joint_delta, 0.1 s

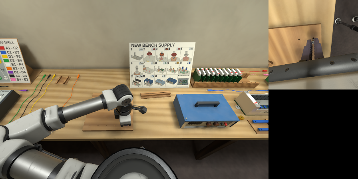R joints -80 89 96 144 96 87 18, 527 44 52, 0 0 -100, -99 -15 0, 7. Torso joints 677. Base. Head 0 48. Camera 249 0 616, 67 0 -74, 0 -100 0

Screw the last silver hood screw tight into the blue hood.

R552514444496446521364493 B500500500
